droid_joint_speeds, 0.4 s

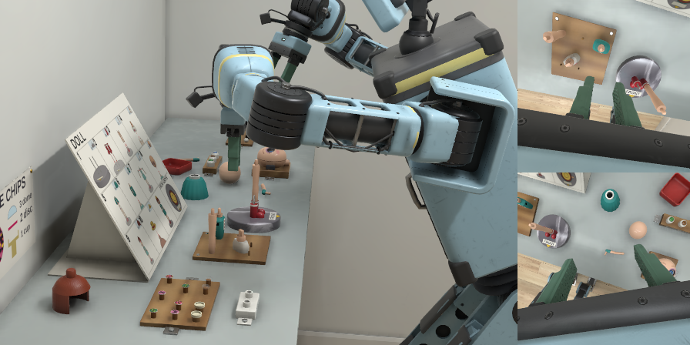R joints 123 61 -62 130 -82 95 -140, 421 -225 273, 37 21 -90, 50 -86 1, 80. L joints 125 30 -86 104 -80 96 -104, 468 102 169, 0 -1 -100, 2 -100 1, 27. Torso joints 410. Base. Camera 275 1758 657, 8 -95 -29, -99 -10 4

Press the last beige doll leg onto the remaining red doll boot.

[0.00, 0.01, 0.00, 0.00, 0.00, 0.00, 0.00, 0.27, -0.03, 0.47, -0.11, -0.02, -0.08, -0.05, 0.93, 0.75, 0.000, 0.000, 0.000, 0.000]
